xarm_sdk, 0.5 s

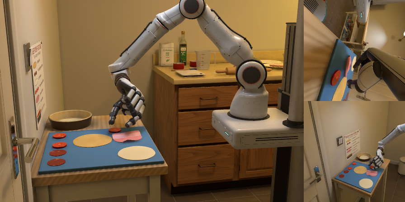R 591 51 65, 48 66 -57, -81 58 -1, 30, tips 21 30 177, 21 103 178, 9 61 105, -14 57 94, -30 56 85. Base. Camera 630 1332 451, -12 -97 -23, -99 13 -1
arm.set_servo_cartesian([591.3, 51.0, 64.6, -178.7, 55.1, -124.4])
arm.set_gripper_position(189)
arm.move_thumb(21.1, 30.4, 176.8)
arm.move_index(21.4, 102.6, 178.0)
arm.move_middle(8.8, 61.4, 105.1)
arm.move_ring(-13.7, 57.0, 93.5)
arm.move_little(-30.0, 55.6, 84.6)
base.move(0.0, 0.0, 0.0)

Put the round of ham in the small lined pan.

arm.set_servo_cartesian([595.6, 60.4, 27.2, -179.1, 55.1, -124.6])
arm.set_gripper_position(191)
arm.move_thumb(21.2, 30.0, 176.8)
arm.move_index(21.0, 102.8, 178.2)
arm.move_middle(8.7, 61.4, 105.0)
arm.move_ring(-13.8, 57.0, 93.4)
arm.move_little(-29.8, 55.4, 83.8)
base.move(-0.1, 0.1, 0.0)
